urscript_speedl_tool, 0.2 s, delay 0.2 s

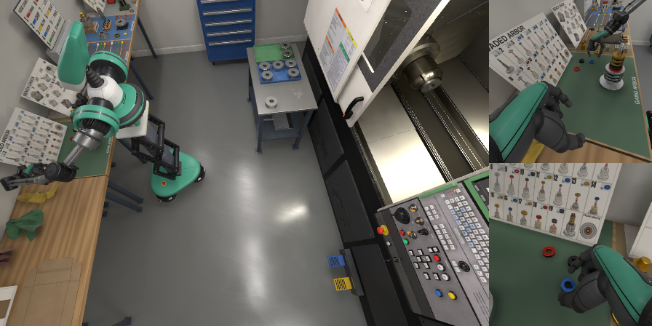R -1327 1306 966, 7 86 -51, -99 1 -13, 23, tips 15 21 125, 15 73 126, 6 43 73, -10 40 66, -22 39 60. L -1257 1159 514, 37 87 33, 67 -1 -74, 35, tips 15 -13 125, 15 -81 125, 7 -44 74, -10 -41 66, -21 -39 60. Base. Camera 1361, -2 90 43, 100 2 0

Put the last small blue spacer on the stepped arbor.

speedl(in_tool([0.003, 0.001, 0.002, -0.02, 0.02, -0.01]), a=5) # right
rq_move(196) # right
set_thumb([0.000, 0.000, 0.000]) # right
set_index([0.000, 0.000, 0.000]) # right
set_middle([0.000, 0.000, 0.000]) # right
set_ring([0.000, 0.000, 0.000]) # right
set_little([0.000, 0.000, 0.000]) # right
speedl(in_tool([0.000, 0.000, 0.000, 0.00, 0.00, 0.00]), a=5) # left
rq_move(164) # left
set_thumb([0.000, 0.000, 0.000]) # left
set_index([0.000, 0.000, 0.000]) # left
set_middle([0.000, 0.000, 0.000]) # left
set_ring([0.000, 0.000, 0.000]) # left
set_little([0.000, 0.000, 0.000]) # left
set_base([0.000, 0.000, 0.00])
